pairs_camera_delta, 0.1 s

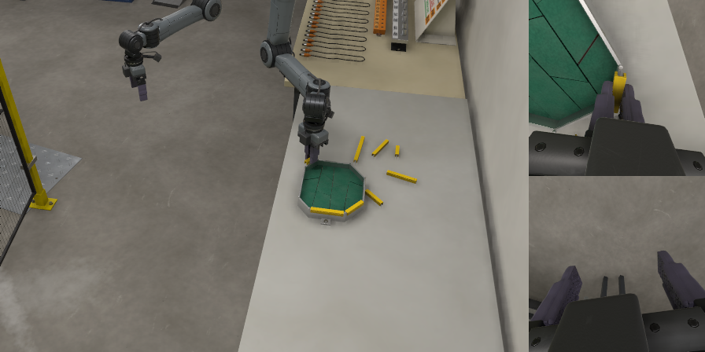R -481 -328 2252, -1 75 66, -46 -59 67, 94. L 156 -62 1951, 0 75 66, -63 -51 58, 12. Base. Camera 1301, 1 -75 -66

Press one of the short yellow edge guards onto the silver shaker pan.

R: position x=+0 y=+0 z=+0 | L: position x=+0 y=+10 z=+9 rotation rx=+0.0 ry=-0.3 rz=-0.3 grip=-12 | base forward=+0 left=+0 turn_left=+0.0
